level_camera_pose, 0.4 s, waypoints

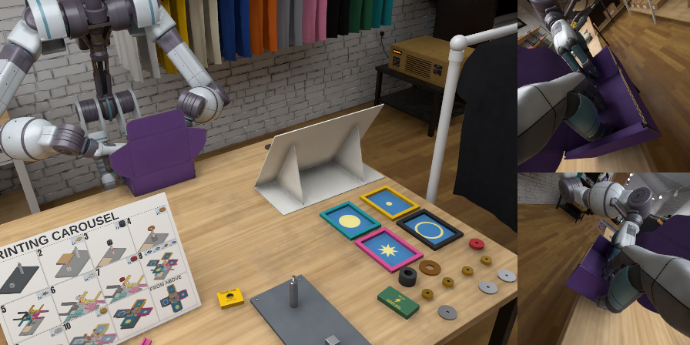R -485 856 1413, 22 97 5, 85 -22 48, 32, tips 21 32 153, 29 84 155, 6 84 155. L -349 882 1477, 10 99 -14, 79 1 61, 35, tips 22 -31 153, 30 -86 155, 6 -86 154. Base. Camera 907, -2 52 85, 100 4 0
R379714603522597505585478548032t500500500i500500500m500500500 L413720619510599486579501561035t500500500i500500500m500500500 B500500500

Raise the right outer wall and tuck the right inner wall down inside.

R380716602522597491586485549032i500499500m500500499 L413725621510599487578500563036t500501500
